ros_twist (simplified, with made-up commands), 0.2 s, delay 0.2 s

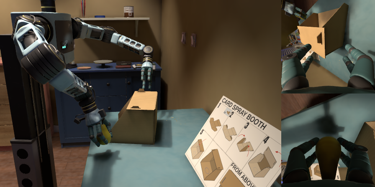R 325 -201 81, 38 -6 -92, 12 99 -1, 42, tips 19 -29 131, 19 30 131, -19 29 131, -19 -28 131. L 476 250 214, -2 -71 -71, 2 71 -71, 83, tips 19 50 131, 19 -49 131, -19 -49 131, -19 49 131. Base. Camera 555 -1116 552, -8 96 -28, 100 8 -1

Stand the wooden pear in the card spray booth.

right_twist: {linear: {x: -0.058, y: 0.215, z: -0.011}, angular: {x: 0.02, y: 0.01, z: 0.14}}
right_gripper: {position: 0.027}
right_thumb: {thumb_x: 0.000, thumb_y: 0.000, thumb_z: 0.000}
right_index: {index_x: 0.000, index_y: 0.000, index_z: 0.000}
right_middle: {middle_x: 0.000, middle_y: 0.000, middle_z: 0.000}
right_ring: {ring_x: 0.000, ring_y: 0.000, ring_z: 0.000}
left_twist: {linear: {x: 0.000, y: 0.000, z: 0.000}, angular: {x: 0.00, y: 0.00, z: 0.00}}
left_gripper: {position: 0.083}
left_thumb: {thumb_x: 0.000, thumb_y: 0.000, thumb_z: 0.000}
left_index: {index_x: 0.000, index_y: 0.000, index_z: 0.000}
left_middle: {middle_x: 0.000, middle_y: 0.000, middle_z: 0.000}
left_ring: {ring_x: 0.000, ring_y: 0.000, ring_z: 0.000}
cmd_vel: {linear: {x: 0.000, y: 0.000}, angular: {z: 0.00}}
